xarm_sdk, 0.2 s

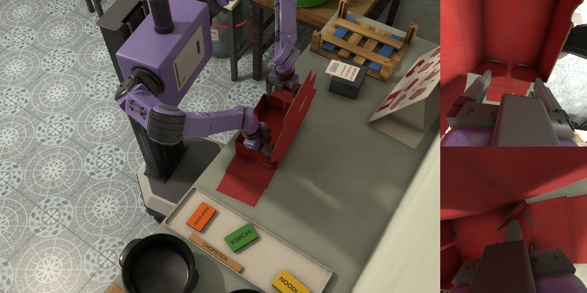R 470 -104 44, 37 15 -92, -3 -99 -17, 0. L 432 110 89, -1 0 -100, -100 6 1, 93. Base. Camera 778 -924 1387, -29 48 -83, 89 45 -6
right.set_servo_cartesian([469.6, -104.5, 43.9, -169.5, -21.4, -5.3])
right.set_gripper_position(0)
left.set_servo_cartesian([432.1, 109.9, 88.7, 179.5, -0.3, -93.2])
left.set_gripper_position(841)
base.move(0.0, 0.0, 0.0)

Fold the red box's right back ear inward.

right.set_servo_cartesian([489.2, -85.7, 39.9, -174.1, -21.2, -3.7])
left.set_servo_cartesian([433.5, 111.3, 72.7, 179.6, -0.1, -93.1])
left.set_gripper_position(850)
